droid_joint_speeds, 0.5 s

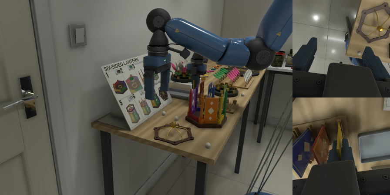R joints -12 18 72 0 -90 -78, 535 -119 101, 0 0 -100, 100 0 0, 6. L joints 27 18 97 0 -114 -27, 483 417 235, 0 0 -100, 0 -100 0, 94. Torso joints 832. Base. Camera 126 1092 489, 48 -81 -34, -86 -51 0

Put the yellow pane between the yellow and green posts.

[-0.05, -0.04, 0.67, 0.01, -0.61, 0.05, 0.96, 0.00, 0.00, 0.00, 0.00, 0.00, 0.00, 0.00, 0.000, 0.000, 0.000, 0.000]
